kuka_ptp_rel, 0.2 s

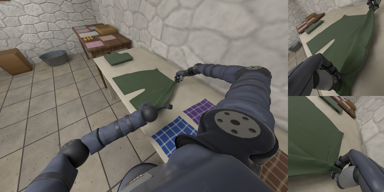R joints 72 84 -100 64 124 -28 -34, 488 -673 854, 5 -1 -100, 99 -10 5, 0, tips 18 44 121, 20 61 126, 5 57 125, -13 53 122, -28 55 110. L joints 54 -16 -89 87 16 -84 81, 375 -271 860, 0 -15 -99, -94 35 -5, 0, tips 16 -48 121, 17 -59 126, 4 -52 124, -13 -49 122, -27 -51 109. Torso joints 694. Base. Head -35 48. Camera 115 -46 1404, 55 -38 -74, -57 -82 0

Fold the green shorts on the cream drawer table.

R: PTP_REL {A1 0.38, A2 -0.99, A3 0.54, A4 -1.59, A5 0.19, A6 -1.82, A7 -0.61}
R: GRIP(0.0)
L: PTP_REL {A1 0.83, A2 -0.74, A3 1.93, A4 -0.39, A5 1.25, A6 -1.36, A7 -0.52}
